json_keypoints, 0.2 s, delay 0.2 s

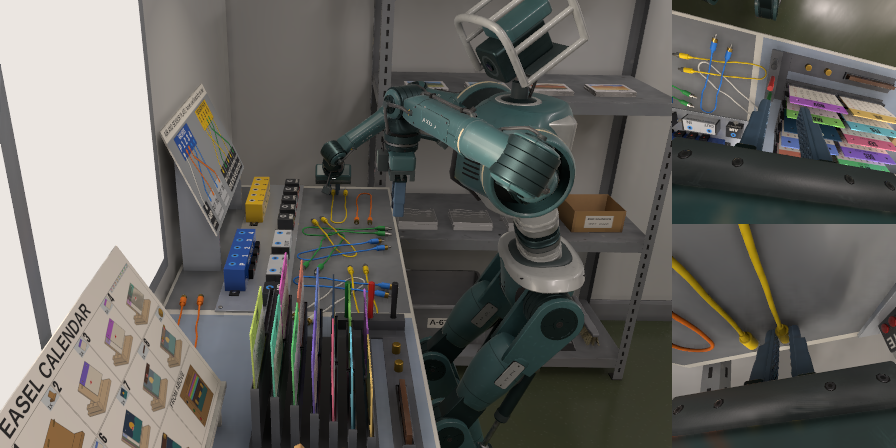R 444 -551 17, 0 -59 -80, 100 0 0, 13. L 309 254 301, 0 0 -100, 0 100 0, 32. Base. Camera 427 1469 807, 0 -91 -41, -100 -1 2
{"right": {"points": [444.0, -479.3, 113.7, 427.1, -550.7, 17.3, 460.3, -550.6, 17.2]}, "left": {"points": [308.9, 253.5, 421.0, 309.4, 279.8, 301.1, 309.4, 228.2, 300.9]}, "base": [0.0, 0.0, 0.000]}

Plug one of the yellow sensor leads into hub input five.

{"right": {"points": [440.5, -479.1, 145.4, 431.5, -549.2, 47.6, 457.7, -550.3, 49.5]}, "left": {"points": [309.0, 253.8, 421.0, 309.4, 279.9, 301.0, 309.4, 228.3, 300.9]}, "base": [-0.1, 0.0, 0.000]}
